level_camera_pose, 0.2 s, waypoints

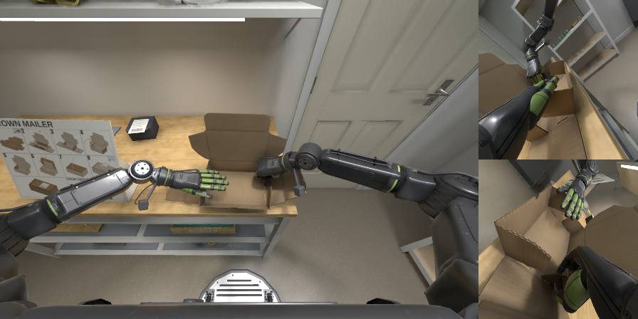R 101 531 376, 1 96 28, -99 -3 14, 0, tips 14 35 106, 20 49 106, 7 46 60, -10 42 56, -22 41 51. L -135 539 311, 36 93 11, -93 36 -1, 29, tips 56 -104 74, 27 -144 97, 5 -153 102, -18 -145 97, -40 -123 85. Base. Head 0 48. Camera 1423, 0 74 67, 100 0 0
R525633344501596528401497514000t500500500i500500500m500500500r500500500l500500500 L466635328536593511407536499029t500500500i500500500m500500500r500500500l500500500 B500500500 E500500

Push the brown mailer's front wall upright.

R526636344501597526401497514000t505514492i502491494m499500503r500499501 L466636328536593511407536499030t499499500m500499500r500501500 B500500499 E499498
